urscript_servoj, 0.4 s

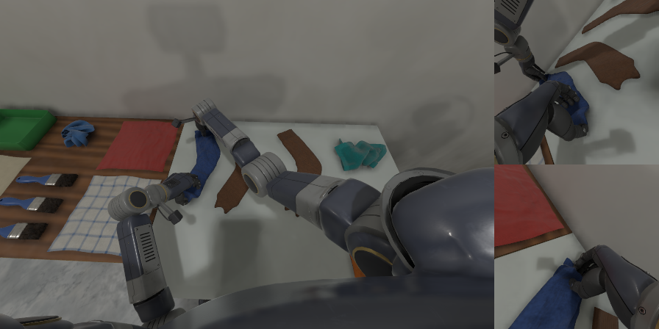R joints -19 57 -1 29 -9 -50 16, 704 1 816, 0 0 -100, 99 13 0, 13, tips 16 35 123, 21 62 124, 4 64 125, -13 63 122, -28 65 110. L joints 77 -7 -74 109 26 -78 -50, 418 92 820, 8 -8 -99, -69 72 -12, 51, tips 15 -14 124, 21 -79 125, 4 -79 125, -13 -80 122, -28 -81 109. Torso joints 584. Base. Head -17 57. Camera 100 -20 1432, 52 -16 -84, -29 -96 0
servoj([-0.3344, 0.9999, -0.0244, 0.4986, -0.1491, -0.8656, 0.2796]) # right
rq_move(221) # right
set_thumb([0.016, 0.035, 0.123]) # right
set_index([0.021, 0.062, 0.124]) # right
set_middle([0.004, 0.064, 0.125]) # right
set_ring([-0.013, 0.063, 0.122]) # right
set_little([-0.028, 0.065, 0.110]) # right
servoj([1.3393, -0.1201, -1.2882, 1.8990, 0.4622, -1.3626, -0.8697]) # left
rq_move(121) # left
set_thumb([0.015, -0.014, 0.124]) # left
set_index([0.021, -0.079, 0.125]) # left
set_middle([0.004, -0.079, 0.125]) # left
set_ring([-0.013, -0.080, 0.122]) # left
set_little([-0.028, -0.081, 0.109]) # left
set_torso([0.584])
set_base([0.000, 0.000, 0.0000])
set_head([-0.2979, 0.9938])

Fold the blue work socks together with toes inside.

servoj([-0.3325, 1.0017, -0.0217, 0.4884, -0.1439, -0.8631, 0.2753]) # right
rq_move(189) # right
set_thumb([0.015, 0.024, 0.125]) # right
set_index([0.021, 0.065, 0.125]) # right
set_ring([-0.013, 0.065, 0.122]) # right
set_little([-0.028, 0.067, 0.110]) # right
servoj([1.3397, -0.1200, -1.2885, 1.8993, 0.4640, -1.3614, -0.8700]) # left
rq_move(122) # left
set_thumb([0.015, -0.015, 0.124]) # left
